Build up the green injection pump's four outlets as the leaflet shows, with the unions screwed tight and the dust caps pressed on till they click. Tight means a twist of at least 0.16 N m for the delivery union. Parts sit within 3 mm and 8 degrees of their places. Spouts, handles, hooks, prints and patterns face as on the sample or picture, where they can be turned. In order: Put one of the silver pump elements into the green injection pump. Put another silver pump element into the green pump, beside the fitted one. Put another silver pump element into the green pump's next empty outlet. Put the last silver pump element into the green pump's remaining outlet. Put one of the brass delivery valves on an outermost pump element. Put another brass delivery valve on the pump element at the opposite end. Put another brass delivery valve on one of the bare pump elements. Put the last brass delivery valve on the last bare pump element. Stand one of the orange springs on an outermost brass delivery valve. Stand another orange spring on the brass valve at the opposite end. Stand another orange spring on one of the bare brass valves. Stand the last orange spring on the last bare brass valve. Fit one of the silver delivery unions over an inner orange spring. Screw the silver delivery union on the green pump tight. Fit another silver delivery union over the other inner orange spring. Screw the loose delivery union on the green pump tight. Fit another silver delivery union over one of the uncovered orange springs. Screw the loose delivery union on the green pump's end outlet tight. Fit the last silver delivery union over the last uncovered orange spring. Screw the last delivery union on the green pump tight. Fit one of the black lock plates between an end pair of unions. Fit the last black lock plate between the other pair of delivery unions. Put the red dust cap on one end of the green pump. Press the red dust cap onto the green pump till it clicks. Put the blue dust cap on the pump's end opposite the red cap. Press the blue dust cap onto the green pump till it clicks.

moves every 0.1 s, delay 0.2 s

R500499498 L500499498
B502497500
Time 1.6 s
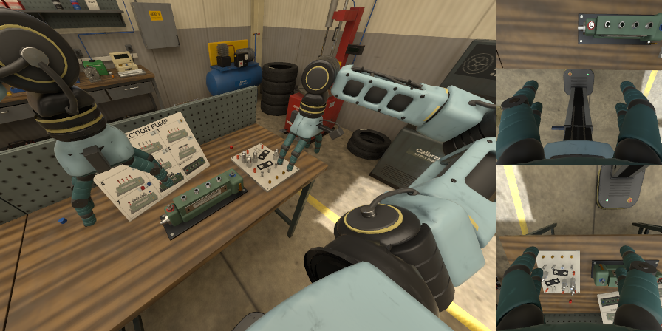C542 R540577348500600500422500437112t519434631i519566631m481566631r481434631e600535303 L445560298500600500578500563112t519566631i519434631m481434631r481566631e407517232 E461542

B507489500
B513478500
B519467500
B524458500
B528452500
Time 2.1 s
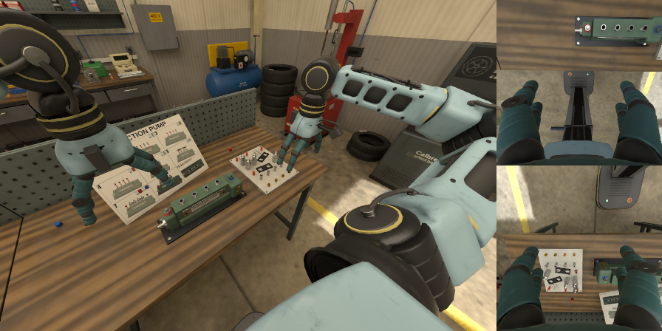C542 R540577349501600501422501437112t519434631i519566631m481566631r481434631e601535305 L445560299500600500578500563112t519566631i519434631m481434631r481566631e408517235 E461542

B530448500
B532446500
B531446500
B529449500
B526455500
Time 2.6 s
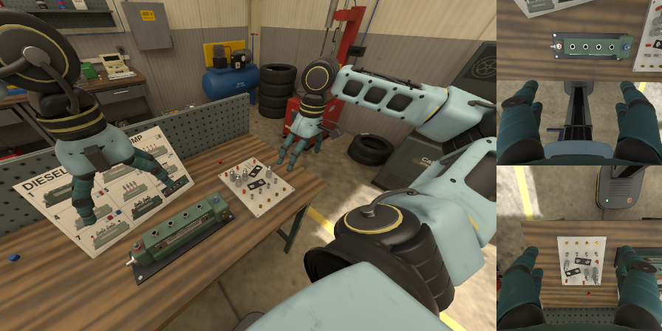C542 R540577348500600500422500437112t519434631i519566631m481566631r481434631e600535303 L445560298500600500578500563112t519566631i519434631m481434631r481566631e407517232 E461542

B522463500
B517472500
B511482500
hold
hold
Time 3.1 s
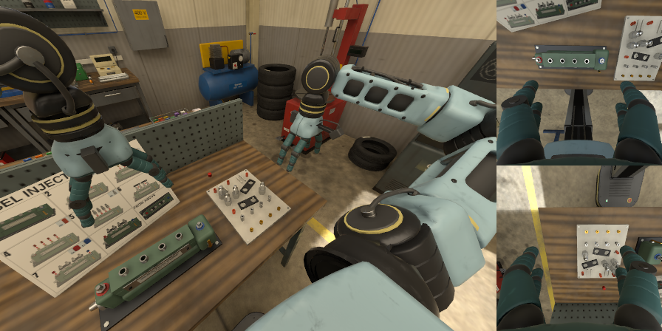C542 R539578347500600500422500437112t519434631i519566631m481566631r481434631e600535301 L444560297500600499578500563112t519566631i519434631m481434631r481566631e406517230 E461542

hold
L500500498
hold
hold
hold
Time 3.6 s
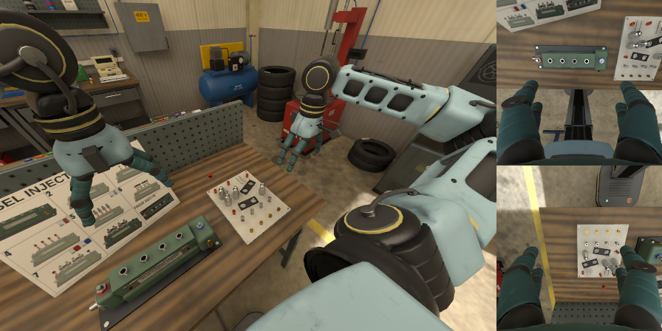C542 R540577348500600500422500437112t519434631i519566631m481566631r481434631e601535304 L445560298500600500578500563112t519566631i519434631m481434631r481566631e408517233 E461542

hold
hold
hold
hold
hold
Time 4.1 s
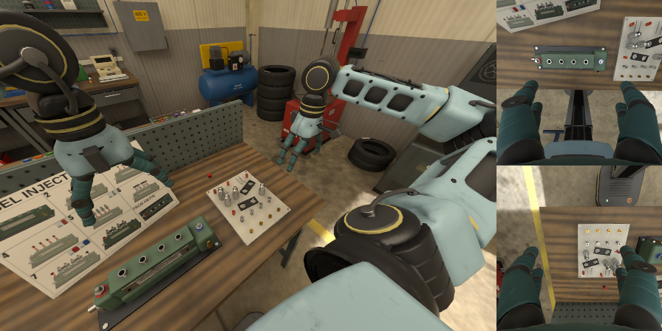C542 R540577348500600500422500437112t519434631i519566631m481566631r481434631e601535303 L445560298500600500578500563112t519566631i519434631m481434631r481566631e407517232 E461542

E502501
E519507
E547516
E576526
E590532
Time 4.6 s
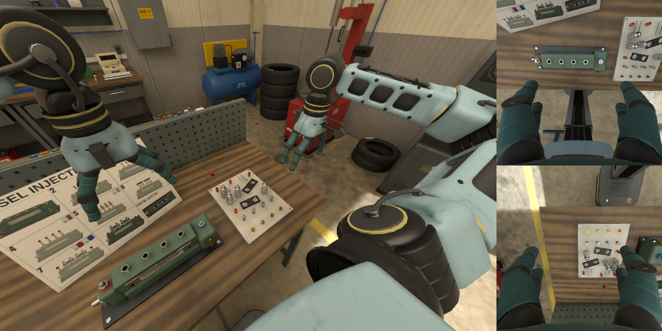C544 R548577345500600500418500443112t519434631i519566631m481566631r481434631e605535296 L450560302500600500582500557112t519566631i519434631m481434631r481566631e408517239 E465544

E583530
E556520
hold
hold
hold
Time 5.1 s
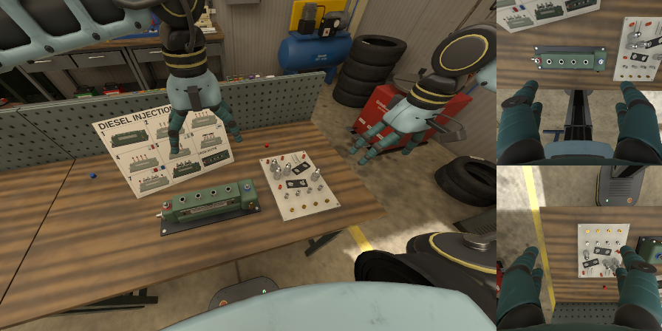C551 R588574322500600500403500477112t519434631i519566631m481566631r481434631e623532255 L480557318500600500597500524112t519566631i519434631m481434631r481566631e418514274 E487551

hold
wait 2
R496503499500499500500t500504500i500496500m500496500r500504500 L491501494
R492507500t500512500i500488500m500488500r500512500 L482502490
R489511501500498500500t500512500 L469503484
R486512502500498500500t500511500i500489500m500489500r500511500 L459505479
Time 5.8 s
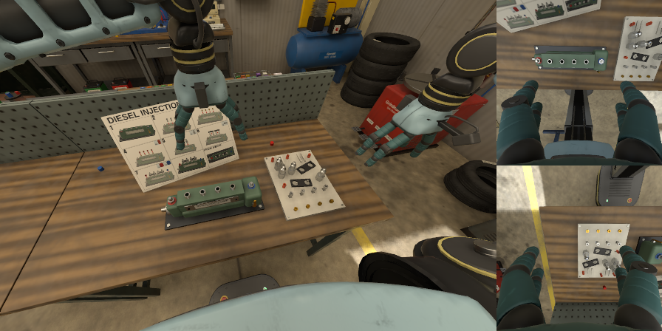C551 R588575321500600500403500477107t519439631i519562632m481562632r481438632e623532254 L479557317500600500597500522112t519566631i519434631m481434631r481566631e416514274 E487552

R484516503500497500500t500511499i500490499m500490499r500510499 L452506476
R481519504501497500500t500511500i500489500m500489500r500511500 L448507474
R479522505501496500500t500511500i500489500m500489500r500511500 L446507472
R478524506500496500500t500512500i500488500m500488500r500512500 L445507472e457513463
R477525506500495500500t500512500i500489500m500489500r500511500 L444508471e460514460
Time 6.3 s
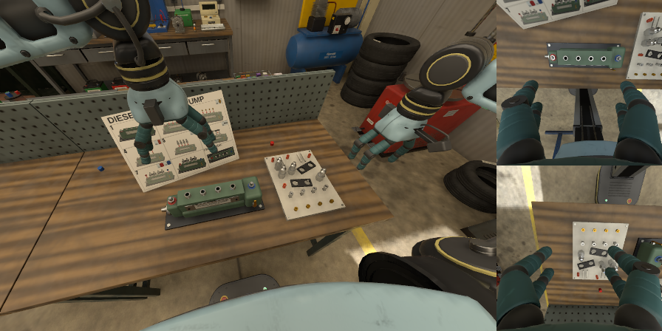C551 R582582323500600500404500473072t519457631i519545631m481545631r481455631e624536260 L461560308500600501597499522112t519566631i519434631m481434631r481566631e399518264 E487552

R476526506500495500500t500512500i500489500m500489500r500511500 L444508471
R476527506501495500500t500512500i500488500m500488500r500512500 L445507471
R476527506501495500500t500511500i500488500m500488500r500512500 L445507472
R476527506501496500500t500505500i500488500m500488500r500512500 L445508472
R476527505500496500500t500504500i500494500m500494500r500506500 L445508472
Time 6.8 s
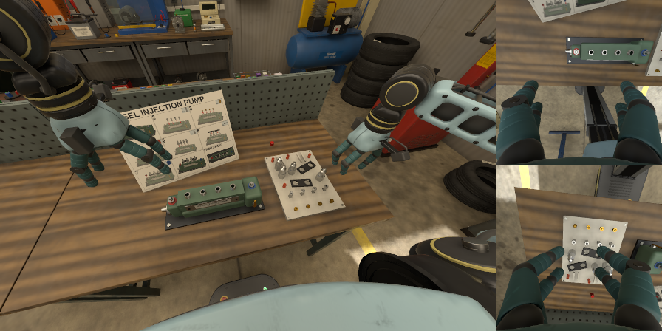C551 R572593326500600500406500466037t519475631i519529631m481529631r481471631e623547269 L438563297501600501597499522112t519566631i519434631m481434631r481566631e383526246 E487552

R477527505500496500500i500498499m500498499r500502499 L445508471
R478526505501496500500t500507498i500492497m500492497r500508497 L445507472
R480526505501496500500t500501500i500498500m500498500r500502500 L445507471
R481526505501496500500 L445507472
R482526504500496500500 L446508472
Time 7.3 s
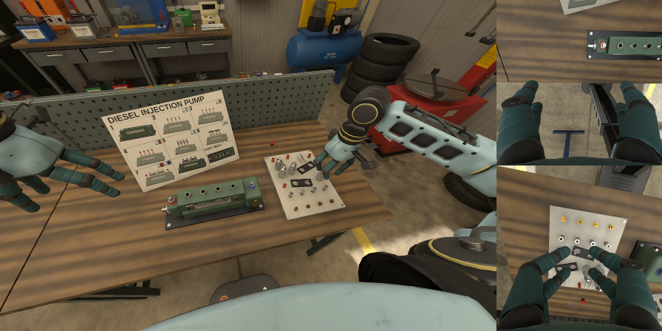C551 R563605329500600500408500461021t519482630i519519630m481519630r481481630e619560277 L416566286501600501597499522112t519566631i519434631m481434631r481566631e375537226 E487552

R483526504500496500500 L448508473
R484525504 L453507476
R485525504501497500500 L460505479
R487524503 L469504483
R489523502501497500500 L477503487
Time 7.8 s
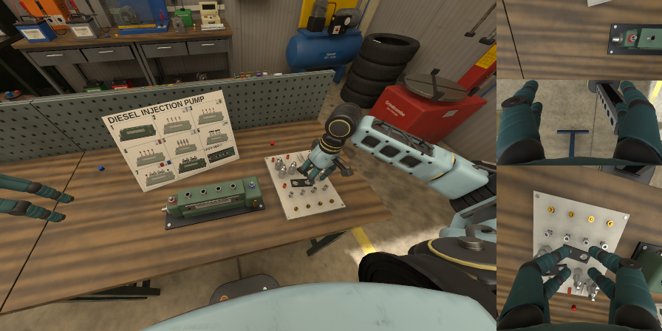C551 R556616331500600500410500457025t519480631i519521631m481521631r481479631e614569282 L396569276501600500597499522112t519566631i519434631m481434631r481566631e375547209 E487552

R491522502 L487501492
R493521502 L494500496
R495518501500499501500
R498515500
R499512499
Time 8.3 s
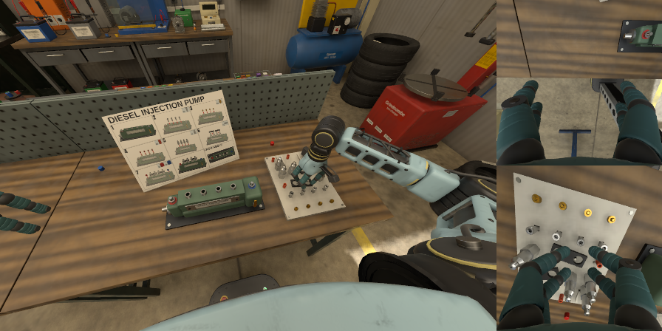C551 R552625332500600500411500454025t519480631i519521631m481521631r481479631e611574284 L390570273500600500597500522112t519566631i519434631m481434631r481566631e376549206 E487552

R500510499
R500507499
hold
hold
hold
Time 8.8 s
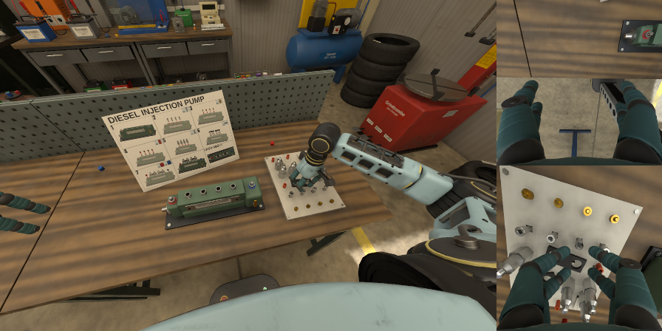C551 R551629332500600500411500454025t519480631i519521631m481521631r481479631e610575283 L389570273500600500597500522112t519566631i519434631m481434631r481566631e376549206 E487552

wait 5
R501499499 L501499498
hold
hold
hold
hold
R500507499
R500514499
R500517499
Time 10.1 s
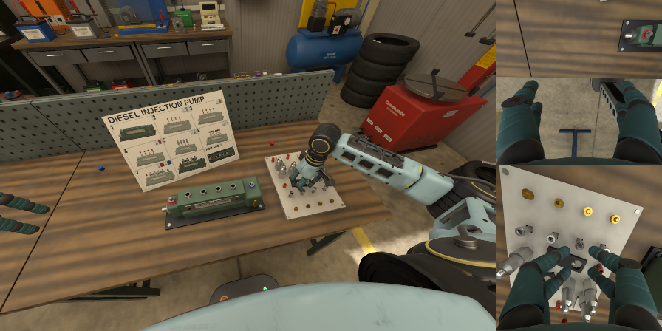C551 R552629332500600500411500454025t519480631i519521631m481521631r481479631e611575283 L390570272500600500597500522112t519566631i519434631m481434631r481566631e376549206 E487552

R500516499t500505500i500495500m500495500r500505500
R500512499
R500508499t500505500i500494500m500494500r500506500
Rt500505500i500494500m500494500r500506500
Rt500503500i500497500m500497500r500503500
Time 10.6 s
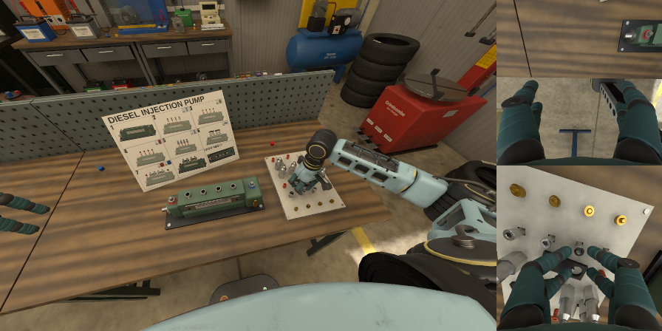C551 R551635332500600500411500454017t519484631i519517631m481517631r481483631e610577283 L390570272500600500597500522112t519566631i519434631m481434631r481566631e376549206 E487552

Rt500504499i500494498m500494498r500506498
Rt500507497i500489495m500490496r500510496
Rt500509496i500485493m500487494r500513494
Rt500509496
Rt500510496i500485494m500492496r500508496
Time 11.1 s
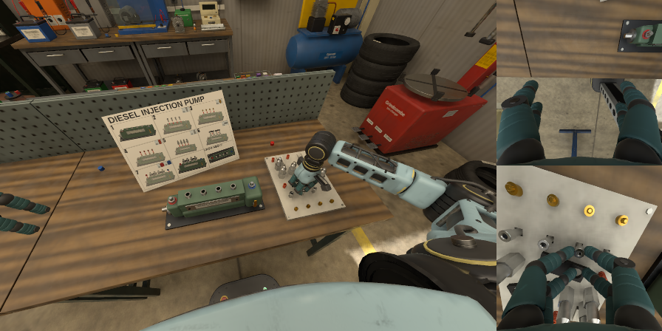C551 R551636332500600500411500454010t519487631i519513631m481508629r481492629e610577283 L390570272500600500597500522112t519566631i519434631m481434631r481566631e376549206 E487552

R501498499
R501490499m500493497r500507497
R500479499
R496467499
R491459498
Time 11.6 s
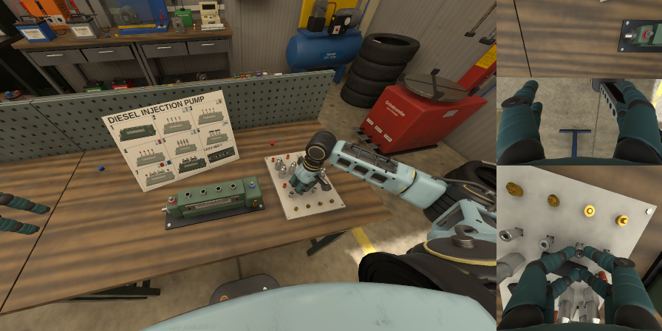C551 R551634332500600500411500454009t519488631i519513631m481506628r481494628e610576283 L390570272500600500597500522112t519566631i519434631m481434631r481566631e376549206 E487552

R480456497500502500500
R469457495
R458462493500503500500e472502531
R449467492500504500500e467495537
R443473492500504500500e464487540
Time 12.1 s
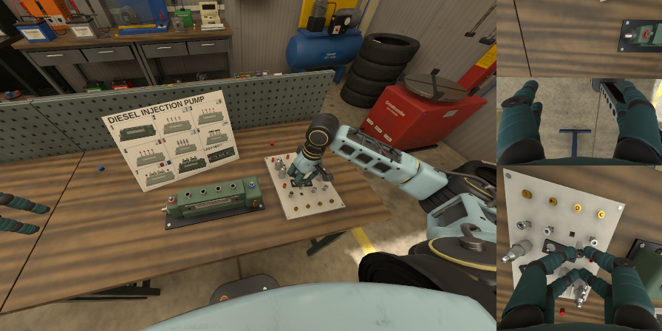C551 R544618332499600500411500455009t519488631i519513631m481506628r481494628e605576290 L390570272500600500597500522112t519566631i519434631m481434631r481566631e376549206 E487552

R439478491500505500500e459482541
R437482491499505500500e455478540
R435485490500505500500e451476537
R434486490500505500500e448476533
R434487490500505501500e445479527
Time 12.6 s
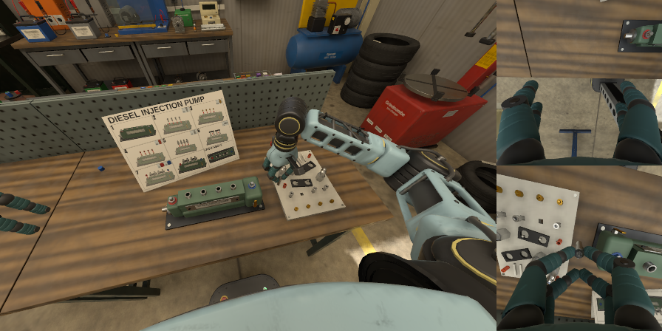C551 R520608328500600500408500461009t519488631i519513631m481506628r481494628e588569306 L390570272500600500597500522112t519566631i519434631m481434631r481566631e376549205 E487552

R434487490500505501500e440481522
R433488490500505501500e440479517
R433488490500505501500e438482511
R434488490500505501500e437485505
R436489490500505502500e438488500
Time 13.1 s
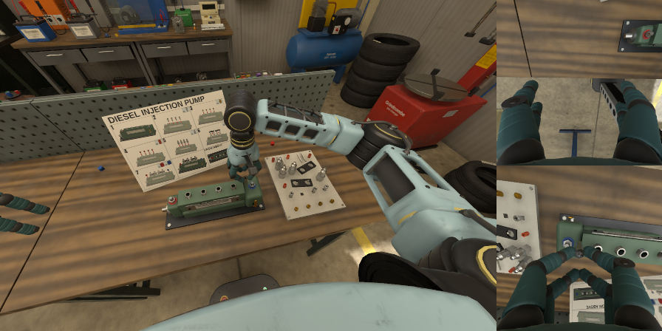C551 R492603324501600500405501468009t519488631i519513631m481506628r481494628e563560315 L390570272500600500597500522112t519566631i519434631m481434631r481566631e376549205 E487552

R438491490500504502500
R441493491501504502500
R445495491501504501500
R452498492500504501500
R460501493500503502500
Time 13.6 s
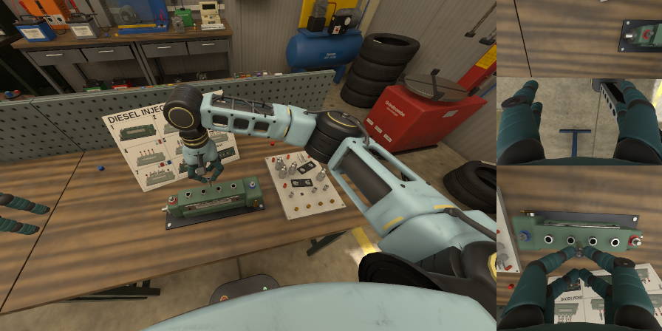C551 R466599321501600500403501474009t519488631i519513631m481506628r481494628e538556313 L390570272500600500597500522112t519566631i519434631m481434631r481566631e376549205 E487552

R471506495500502502500
R482510497
R491514499
R497515499
R500512499
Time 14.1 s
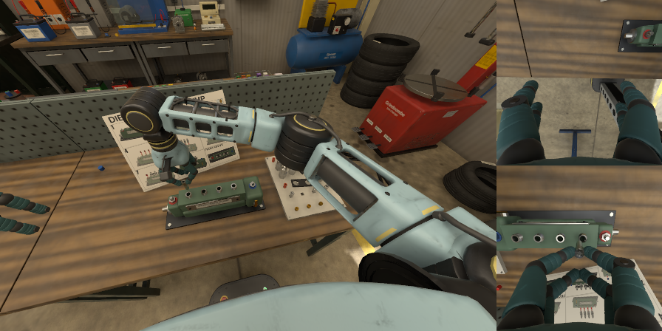C551 R452600319501600500403501478009t519488631i519513631m481506628r481494628e527556309 L390570272500600500597500522112t519566631i519434631m481434631r481566631e377549206 E487552

hold
hold
hold
hold
hold
